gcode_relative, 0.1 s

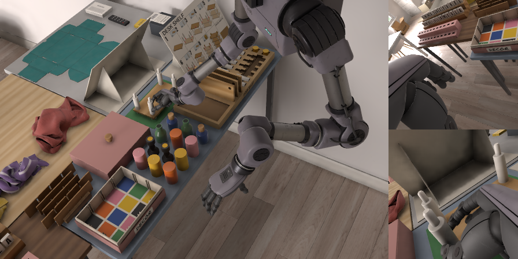R 388 -403 72, 85 -2 -53, -8 -99 -9, 8, tips 15 31 124, 22 63 125, 5 45 63, -12 43 56, -28 40 51. L 333 301 322, -6 7 -100, -99 13 7, 96, tips 15 12 123, 26 -105 124, 5 -106 125, -16 -106 122, -40 -102 103. Base. Camera 564 931 1377, -17 -65 -75, -93 35 -9

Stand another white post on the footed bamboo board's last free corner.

T1 G91 G1 X0.1 Y-0.1 Z-2.5 A0.0 B0.0 C0.0 S0.0
